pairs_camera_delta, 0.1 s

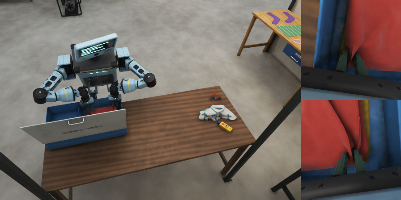R -529 96 1788, 16 80 58, -96 26 -9, 18. L -321 63 1825, -8 84 54, -96 7 -26, 18. Base. Camera 1488, 3 -66 -75

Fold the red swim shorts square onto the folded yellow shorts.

R: position x=-4 y=+2 z=+0 rotation rx=+0.5 ry=-1.5 rz=+2.0 | L: position x=+4 y=+1 z=+2 rotation rx=+1.7 ry=+1.4 rz=-1.2 | base forward=+0 left=+0 turn_left=+0.0
